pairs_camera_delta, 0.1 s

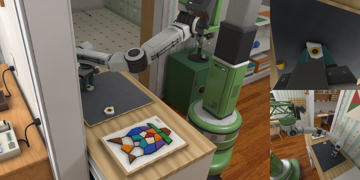R -272 -25 1462, -3 83 55, 53 -46 72, 45. Base. Camera 818, 3 -84 -55

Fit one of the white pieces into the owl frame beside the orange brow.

position x=+0 y=-3 z=-2 grip=-6
